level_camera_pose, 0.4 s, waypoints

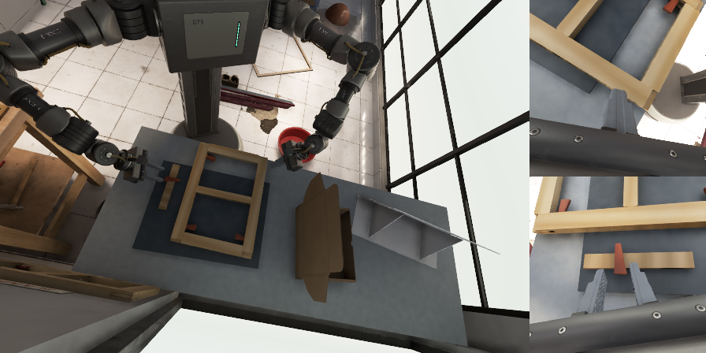R -206 886 360, 64 76 5, 7 0 -100, 33. L 229 868 430, -56 82 -11, -20 0 98, 0. Base. Camera 1803, 20 90 39, 98 -21 0
R449721340564576505507500400033 L557717358444582489480500598000 B500500500

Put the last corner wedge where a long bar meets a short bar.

R452731340565576504506500400033
